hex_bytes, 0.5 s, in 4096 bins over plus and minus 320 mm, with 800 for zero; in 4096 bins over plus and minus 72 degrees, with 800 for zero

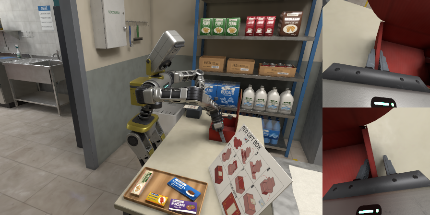R 400 675 1159, 32 89 -31, -34 -20 -92, 38. L 451 640 1402, 75 60 -28, -34 -1 -94, 9. Base. Camera 700, 0 36 93, 100 0 0

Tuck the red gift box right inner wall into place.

82B8117B58087FD801A69800800800800800800FFD800800800
